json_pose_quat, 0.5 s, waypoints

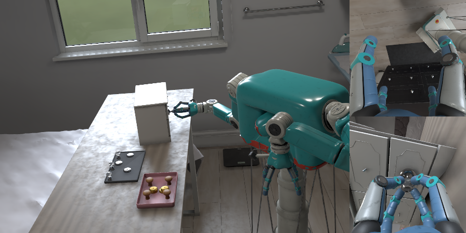R 56 -829 82, 85 -53 1, 30 47 -83, 20, tips 0 -17 122, 17 0 122, 0 17 122, -17 0 122. L 375 253 249, 0 2 -100, 0 -100 -2, 126, tips 0 73 123, 73 0 123, 0 -73 123, -73 0 123. Base. Camera 1284 1073 1065, -49 -77 -41, -81 58 -11
{"right": {"position": [0.056, -0.829, 0.082], "rotation": [0.512, -0.148, 0.689, -0.492], "gripper": 0.020, "thumb": [0.000, -0.017, 0.122], "index": [0.017, 0.000, 0.122], "middle": [0.000, 0.017, 0.122], "ring": [-0.017, 0.000, 0.122]}, "left": {"position": [0.375, 0.253, 0.249], "rotation": [0.009, -1.000, 0.001, 0.002], "gripper": 0.126, "thumb": [0.000, 0.073, 0.123], "index": [0.073, 0.000, 0.123], "middle": [0.000, -0.073, 0.123], "ring": [-0.073, 0.000, 0.123]}, "base": [0.000, 0.000, 0.000]}

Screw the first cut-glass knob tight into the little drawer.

{"right": {"position": [0.054, -0.828, 0.082], "rotation": [0.336, -0.354, 0.609, -0.625], "gripper": 0.031, "thumb": [0.000, -0.024, 0.123], "index": [0.023, 0.000, 0.123], "middle": [0.000, 0.023, 0.122], "ring": [-0.023, 0.000, 0.123]}, "left": {"rotation": [0.010, -1.000, 0.001, 0.002]}}
